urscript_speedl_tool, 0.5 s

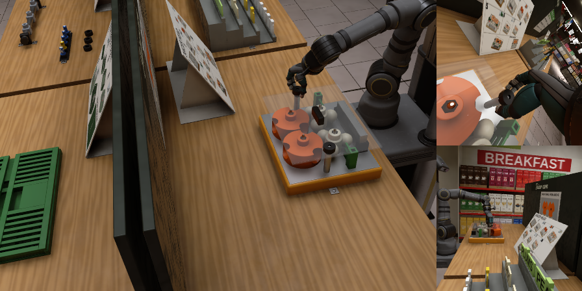R 181 811 1126, 1 100 -1, -44 1 90, 39, tips 13 14 104, 18 66 105, 4 67 105. Base. Camera 949, -5 67 74, 100 8 0

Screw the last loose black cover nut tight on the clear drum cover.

speedl(in_tool([-0.003, 0.003, 0.000, -0.01, -0.01, -1.94]), a=5)
rq_move(132)
set_thumb([0.000, 0.000, 0.000])
set_index([0.000, 0.000, 0.000])
set_middle([0.000, 0.000, 0.000])
set_base([0.000, 0.000, 0.000])
